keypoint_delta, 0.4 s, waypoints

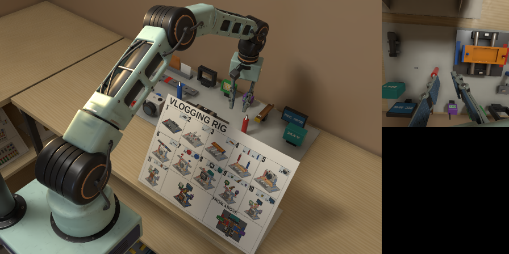R 205 774 943, -1 100 -1, -95 -1 31, 34. Base. Camera 912, 3 69 73, 100 -5 0

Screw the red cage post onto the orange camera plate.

R531501486490500480518501524 B500500500
